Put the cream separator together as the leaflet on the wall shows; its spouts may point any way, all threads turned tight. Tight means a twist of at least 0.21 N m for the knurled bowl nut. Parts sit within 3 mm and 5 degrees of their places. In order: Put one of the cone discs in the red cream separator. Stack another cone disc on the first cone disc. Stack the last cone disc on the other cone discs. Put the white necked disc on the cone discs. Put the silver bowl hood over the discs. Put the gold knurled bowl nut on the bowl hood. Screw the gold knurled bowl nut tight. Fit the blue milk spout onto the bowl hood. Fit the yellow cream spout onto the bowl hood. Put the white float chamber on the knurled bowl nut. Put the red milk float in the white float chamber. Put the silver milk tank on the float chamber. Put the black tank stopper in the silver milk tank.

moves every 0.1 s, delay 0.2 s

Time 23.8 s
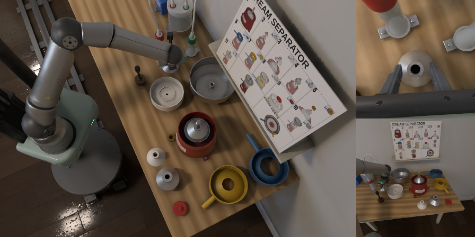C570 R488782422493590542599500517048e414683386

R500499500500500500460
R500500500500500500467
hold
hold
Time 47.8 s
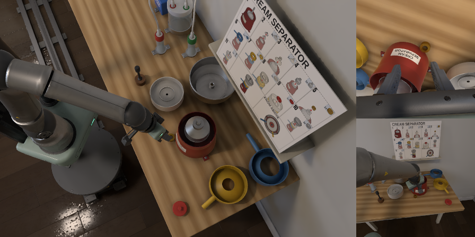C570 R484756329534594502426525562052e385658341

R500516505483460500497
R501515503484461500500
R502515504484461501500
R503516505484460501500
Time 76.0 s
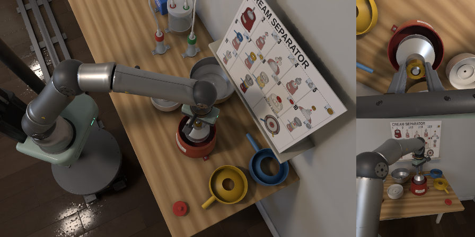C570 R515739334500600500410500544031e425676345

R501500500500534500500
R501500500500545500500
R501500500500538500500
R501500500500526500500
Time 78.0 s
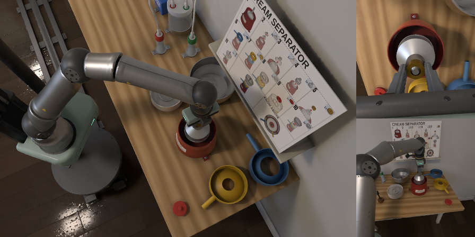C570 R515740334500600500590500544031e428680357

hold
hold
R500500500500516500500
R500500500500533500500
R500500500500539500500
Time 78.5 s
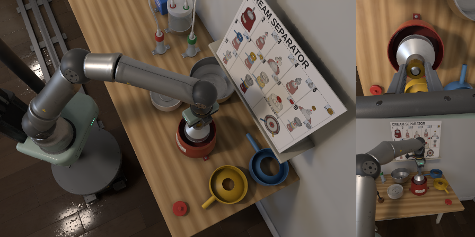C570 R515740334500600500585500553031e427680356

R500500500500538500500
R500500500500532500500
R500500500500524500500
R500500500500516500500
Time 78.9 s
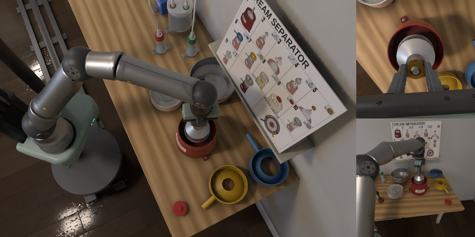C570 R515740334500600500600500502031e428681359

R500500500500510500500
R500500500500508500500
R500500500500508500500
R500500500500507500500
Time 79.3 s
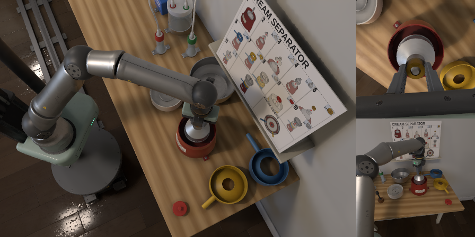C570 R515740334500600500597500474031e428682360

R500500500500507500500
R500500500500507500500
R500500500500507500500
R500500500500508500500
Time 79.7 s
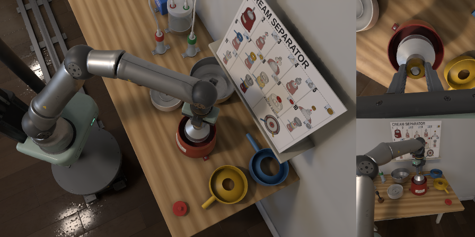C570 R515740334500600500593500463031e429682361

R500500500500508500500
R500500500500507500500
R500500500500507500500
R500500500500499500500
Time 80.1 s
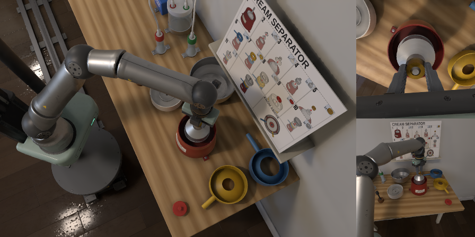C570 R515740334500600500588500452031e429682361

hold
hold
R500500500500500500500
hold
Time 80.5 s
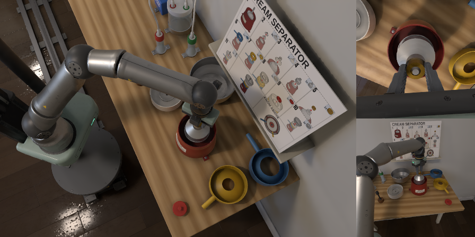C570 R515740334500600500587500451031e429682361

hold
R500500500500505500500
R500500500500511500500
R500500500500514500500
R500500500500515500500
R500500500500516500500
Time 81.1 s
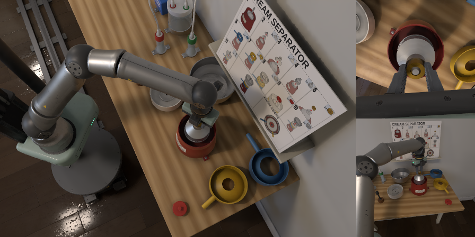C570 R515740334500600500583500444031e429683362

R500500500500516500500
R500500500500516500500
R500500500500516500500
R500500500500515500500
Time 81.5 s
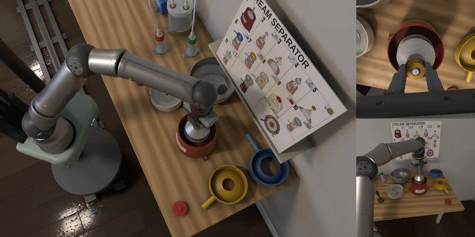C570 R515740334500600500571500430031e429683363

R500500500500515500500
R500500500500515500500
R500500500500514500519
R500500500500509500500
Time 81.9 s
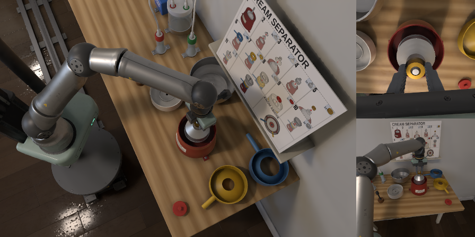C570 R515740334500600500550500414032e430684364

R500500500500504500500
hold
hold
hold
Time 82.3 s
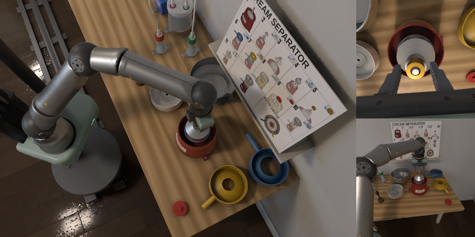C570 R515740334500600500538500407051e430685365

R500492500
R501484499
R507480494
R515482488501501498500
R523489482502504495500
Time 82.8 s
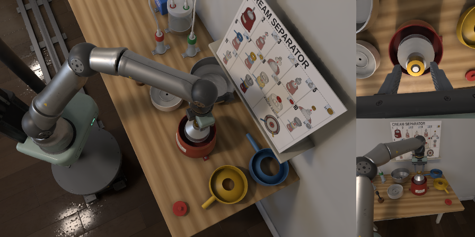C570 R515736334500600500538500407051e430684364

R530497476503506491500
R535509472504506488500
R537518471504507487494e516514483
R537523472504508486500e515515487
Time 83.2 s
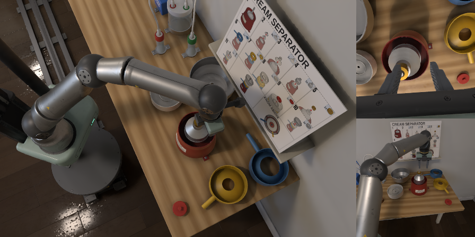C570 R525731327508600503533500406051e437688355

R537527472503508486490e513514488
R536528472503508486500
R536529473502508486490
R535529474502508485500
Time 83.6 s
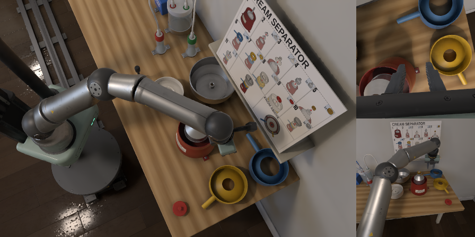C570 R541740314527596507522500402035e444695348

R536529474501508485490
R536529473501509486500
R536528474501508486500
R535526474500508485500
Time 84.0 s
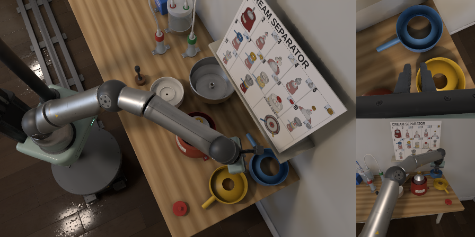C570 R557753302548588505510500401015e449702342

R534524476499507486500
R529520481499506489500
R523516484499505491500
R517511490499503493500
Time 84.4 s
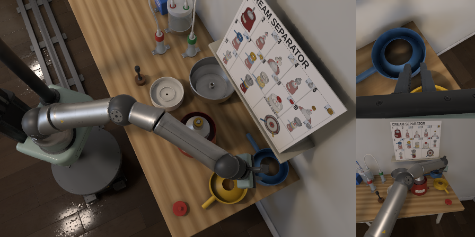C570 R573765291565576499498500400015e455713334

R511509494500502496500
R505505497
hold
hold
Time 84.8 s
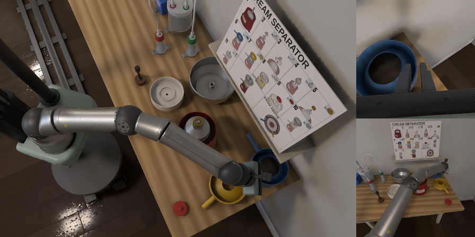C570 R581770286571570495493500400015e458722330

hold
R505507500
R509515500
R511520500
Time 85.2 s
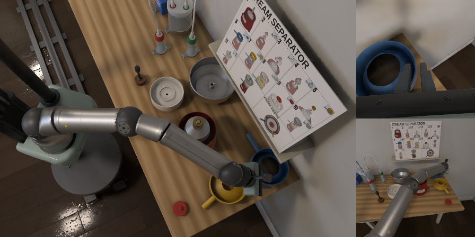C570 R581771286572569495493500400015e458722329

R511518500
R508515499
R505509500
R502503500
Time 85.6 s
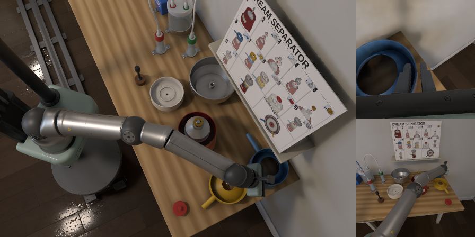C570 R586779286571570495493500400015e460732325

hold
hold
hold
R500500501500500500485
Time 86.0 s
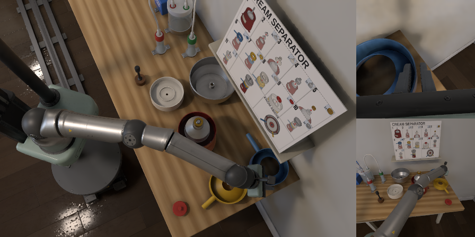C570 R587781286572570495493500400015e461735323

hold
R500500500
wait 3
R499492499
R498483498
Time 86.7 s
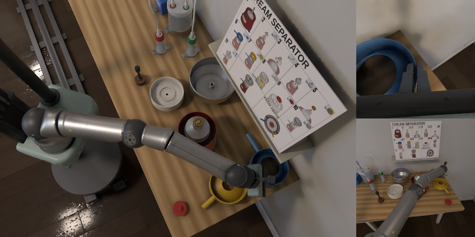C570 R587781286572570495493500400005e461735323

R494473496500498500500
R488467494500495500500e494475502
R480461490500493500500e491466502
R474461488500491500500e487461500
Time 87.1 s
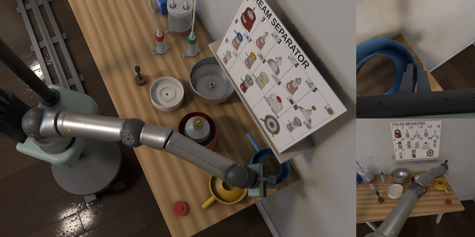C570 R586774285572570496494500400005e460731323

R469462486501491500500
R466463488501491500500
R465464492500491501500
R464464496500491501500
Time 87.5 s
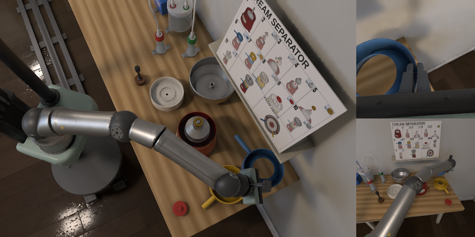C570 R575757280572569504507500400005e454714323

R463464501500491501500
R463463506500492501500
R466464515501492501500e477469511
R468466523501491500500e477471514
